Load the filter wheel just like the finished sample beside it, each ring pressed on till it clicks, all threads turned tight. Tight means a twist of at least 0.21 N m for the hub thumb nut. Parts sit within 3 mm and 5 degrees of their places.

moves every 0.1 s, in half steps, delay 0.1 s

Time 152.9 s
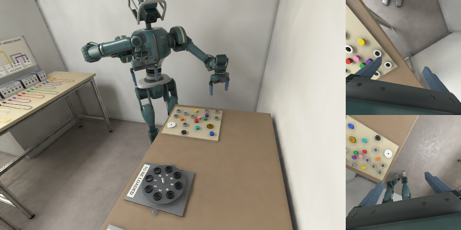C534 R457599474500600500410500457110e386558495 L565644517500600501590500544110e565617585

B492460546
B492460546
B492461545
B492463542
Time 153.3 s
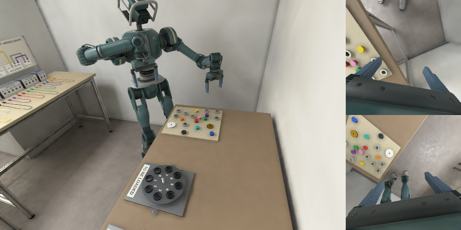C534 R457599472499600500417500445110e384558482 L559645529500600501583500555110e549617596

B492465540
B493466539
B494468537
B494470535
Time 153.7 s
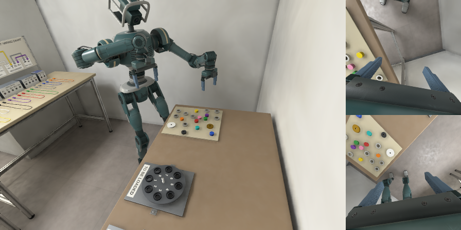C534 R458599470499600500424500434110e385558469 L551644539500600501575500566110e531617606

B494473531
B494475528
B495478525
B496481522
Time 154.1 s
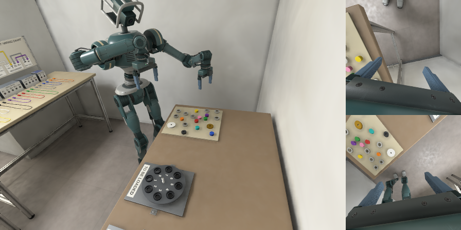C534 R459599468499600500430500429110e385558463 L546645545500600501570500571110e523617609

B497484519
B497486515
B497489512
B498493508
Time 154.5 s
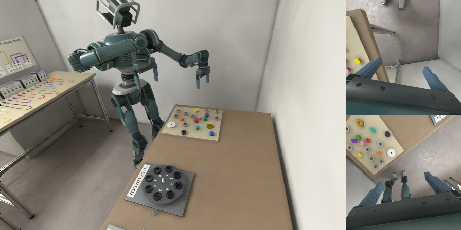C534 R459599467499600500433500425110e386558458 L543645548500600501566500575110e515617611

B499497505
B500499501
B502498500
B503495500
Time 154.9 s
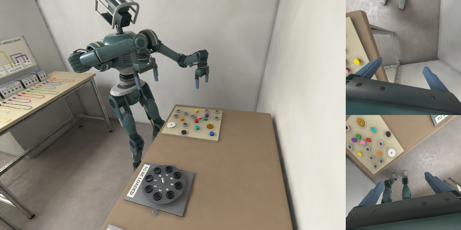C534 R460599467499600500434500425110e387558456 L542645549500600501566500575110e513617612

B505491500
B507488500
B509486500
B510484500
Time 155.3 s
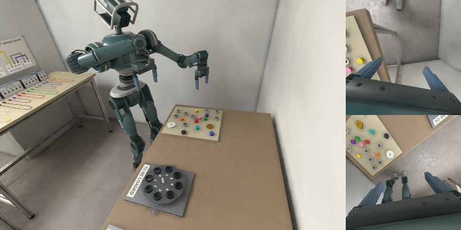C534 R459599463499600500434500425110e386558453 L541644545500600501566500575110e513617608

B511481500
B513478500
B515476500
B516474499
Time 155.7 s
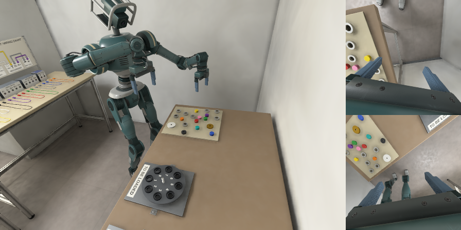C534 R457599454499600500434500425110e385558444 L540644535500600501566500575110e511617600

B517472499
B519469500
B520467500
B521466500
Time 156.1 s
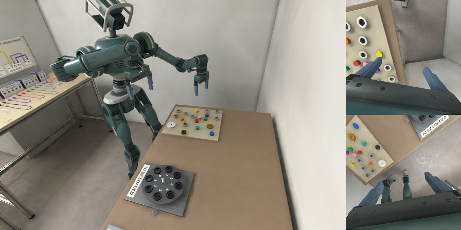C534 R455599439499600500434500425110e382558430 L537644521500600501566500575110e509617586

B522465500
B523463500
B523462499
B524460499
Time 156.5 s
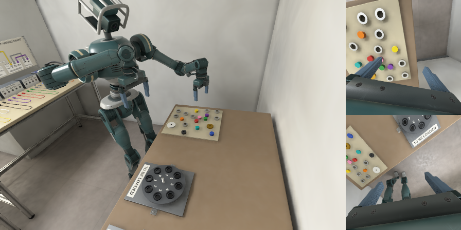C534 R452599422499600500434500425110e379558413 L534645504500600501566500575110e506617569

B524460500
B525459500
B525459500
B526459500
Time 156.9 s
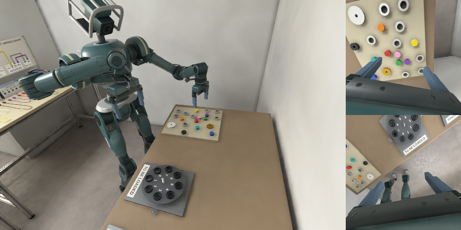C534 R448599402499600500434500425110e376558394 L531645484500600501566500575110e503617549

B526458500
B525458499
B525459499
B525460500
